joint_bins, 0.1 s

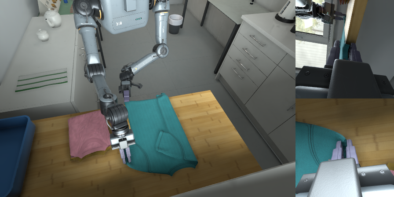R joints 42 12 -1 65 -11 -72 21, 753 -366 905, 56 -15 -82, -25 -97 0, 12. L joints 29 -6 -96 75 65 -23 -68, 460 -222 887, 91 -42 0, 0 0 -100, 25. Torso joints 388. Base. Camera 991 -425 1600, -53 34 -77, 51 86 3

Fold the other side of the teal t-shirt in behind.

129 128 127 127 129 127 128 27 128 128 128 128 128 128 128 55 128 128 128 128
